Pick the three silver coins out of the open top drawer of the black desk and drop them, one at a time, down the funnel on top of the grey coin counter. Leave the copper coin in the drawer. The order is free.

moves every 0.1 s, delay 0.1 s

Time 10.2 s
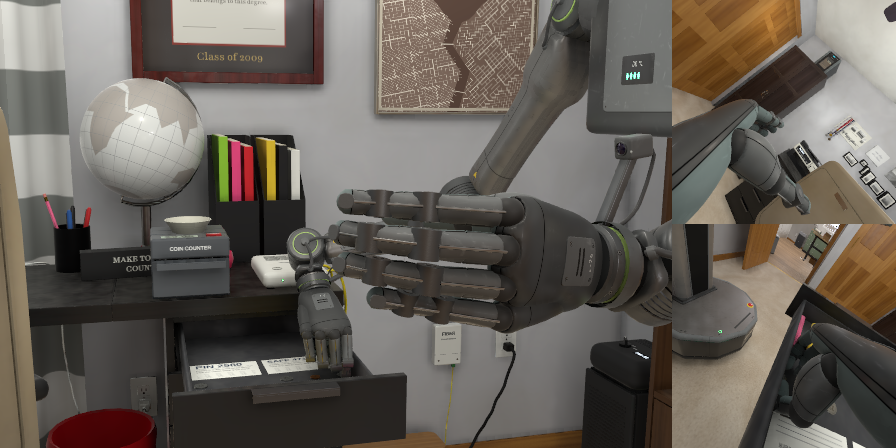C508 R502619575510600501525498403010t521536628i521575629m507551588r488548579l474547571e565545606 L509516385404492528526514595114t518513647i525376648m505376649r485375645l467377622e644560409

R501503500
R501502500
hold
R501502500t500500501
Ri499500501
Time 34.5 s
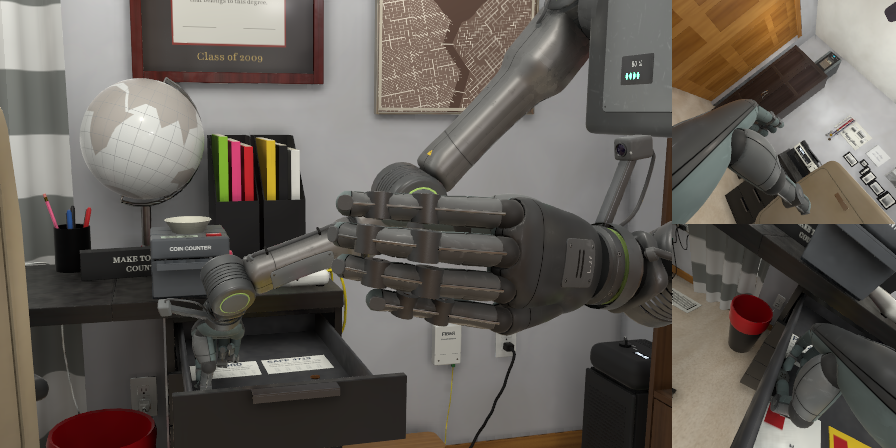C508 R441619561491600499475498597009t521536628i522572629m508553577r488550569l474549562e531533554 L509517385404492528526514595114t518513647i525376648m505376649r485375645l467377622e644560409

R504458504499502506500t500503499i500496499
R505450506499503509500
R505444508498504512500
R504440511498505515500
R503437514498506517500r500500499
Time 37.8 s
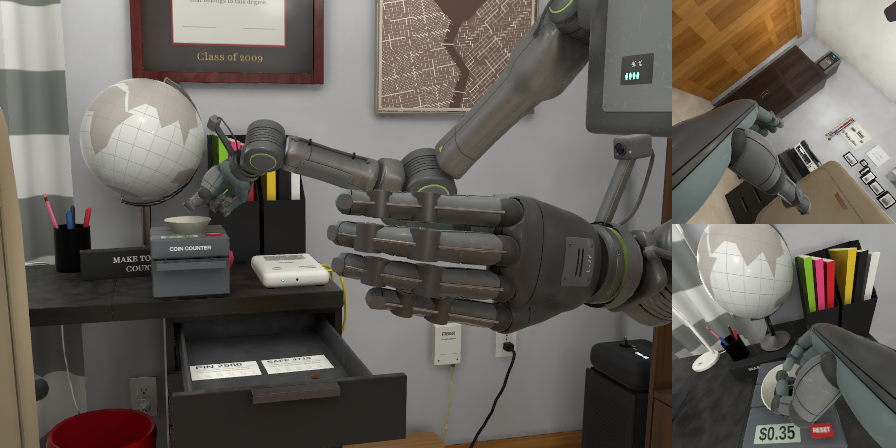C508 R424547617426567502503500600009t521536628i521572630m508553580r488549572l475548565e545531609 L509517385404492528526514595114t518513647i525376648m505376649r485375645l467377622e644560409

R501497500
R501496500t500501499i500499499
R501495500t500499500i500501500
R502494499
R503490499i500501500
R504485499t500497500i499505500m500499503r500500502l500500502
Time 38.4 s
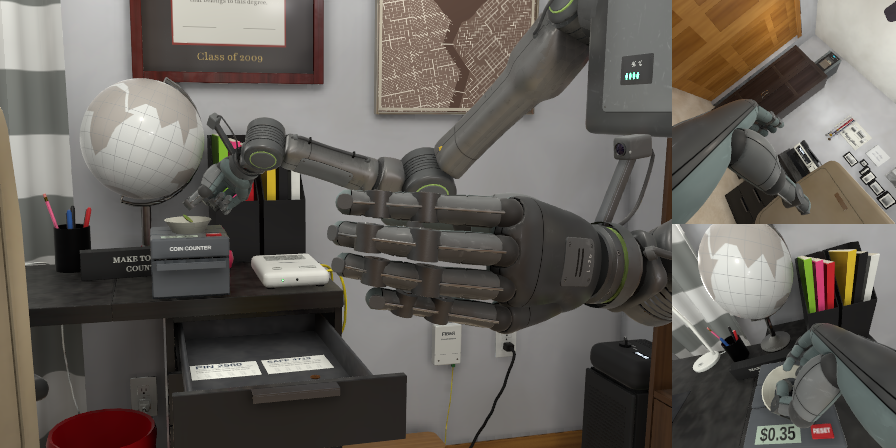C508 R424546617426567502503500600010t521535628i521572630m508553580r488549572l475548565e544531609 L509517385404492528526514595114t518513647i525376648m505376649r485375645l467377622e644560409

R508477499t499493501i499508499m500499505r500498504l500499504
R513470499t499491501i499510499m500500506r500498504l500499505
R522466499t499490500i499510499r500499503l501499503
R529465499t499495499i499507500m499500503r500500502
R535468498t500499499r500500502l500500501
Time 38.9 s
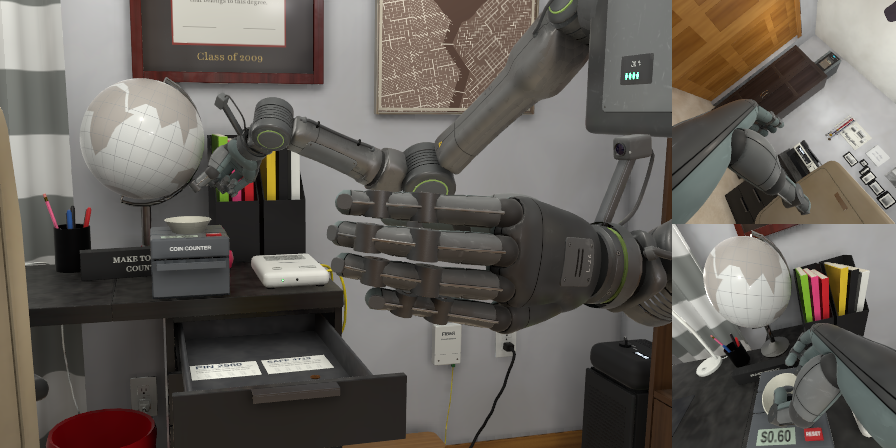C508 R429535617426567502503500600027t519524629i520585629m508552587r488548577l475547570e545529613 L509517385404492528526514595114t518513647i525376648m505376649r485375645l467377622e644560409

R537472498l500500501
R533478498
R525485499
R515491499
hold
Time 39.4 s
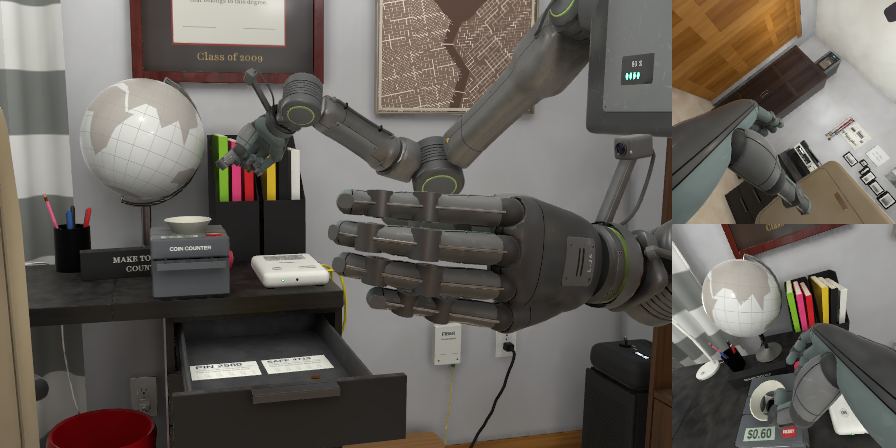C508 R442526617426567502503500600027t519524628i519587629m507552588r488547578l474546571e551526622 L509516385404492528526514595114t518513647i525376648m505376649r485375645l467377622e644560409

hold
hold
hold
hold
hold
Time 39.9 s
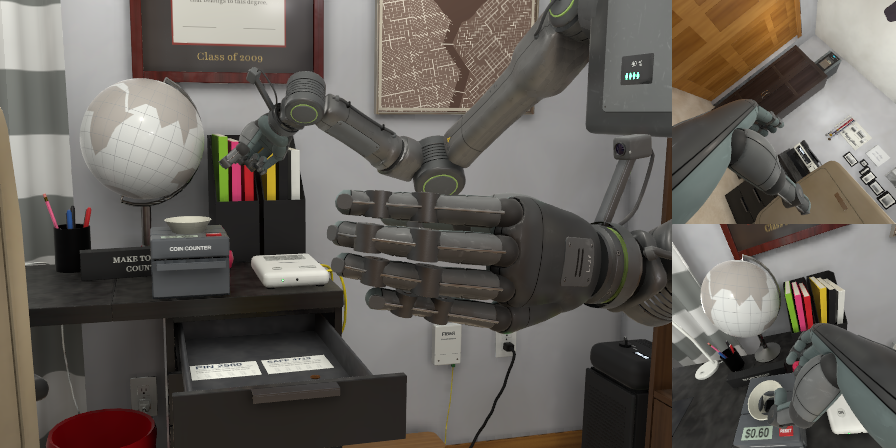C508 R443525617426567502503500600027t519524628i519587629m507552588r488547578l474546571e551526623 L509516385404492528526514595114t518513647i525376648m505376649r485375645l467377622e644560409

hold
hold
hold
hold
hold
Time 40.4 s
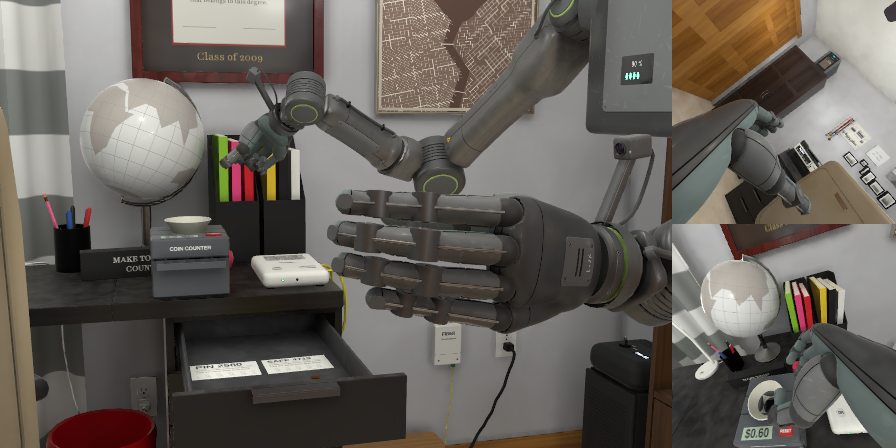C508 R443525617426567502503500600027t519524628i519587629m507552588r488547578l474546571e551526623 L509516385404492528526514595114t518513647i525376648m505376649r485375645l467377622e644560409

done
